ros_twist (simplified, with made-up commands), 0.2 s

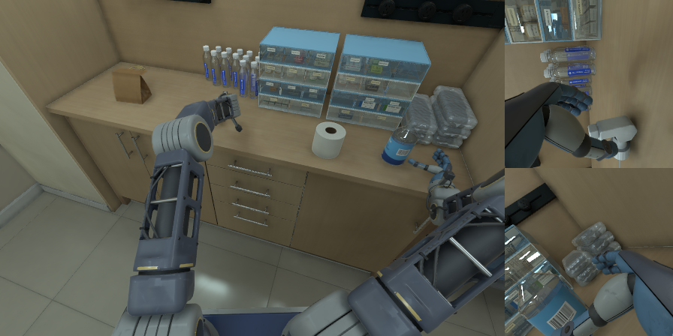R 708 -577 88, 94 35 0, 35 -94 0, 81, tips 13 -19 99, 17 97 99, 3 98 100, -11 98 98. L 1011 97 69, 44 52 -74, -86 49 -17, 62, tips 13 -2 104, 18 -77 105, 3 -77 105, -10 -77 102. Camera 143 -3 633, 69 -1 -72, -2 -100 0

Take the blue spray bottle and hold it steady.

right_twist: {linear: {x: 0.088, y: 0.053, z: 0.001}, angular: {x: 0.00, y: 0.00, z: 0.00}}
right_gripper: {position: 0.081}
right_thumb: {thumb_x: 0.000, thumb_y: -0.007, thumb_z: -0.007}
right_index: {index_x: 0.005, index_y: 0.017, index_z: -0.012}
right_middle: {middle_x: 0.005, middle_y: 0.020, middle_z: -0.012}
right_ring: {ring_x: 0.000, ring_y: 0.000, ring_z: 0.000}
left_twist: {linear: {x: 0.028, y: 0.040, z: -0.062}, angular: {x: 0.05, y: 0.09, z: 0.04}}
left_gripper: {position: 0.062}
left_thumb: {thumb_x: 0.000, thumb_y: 0.000, thumb_z: 0.000}
left_index: {index_x: 0.000, index_y: 0.000, index_z: 0.000}
left_middle: {middle_x: 0.000, middle_y: 0.000, middle_z: 0.000}
left_ring: {ring_x: 0.000, ring_y: 0.000, ring_z: 0.000}
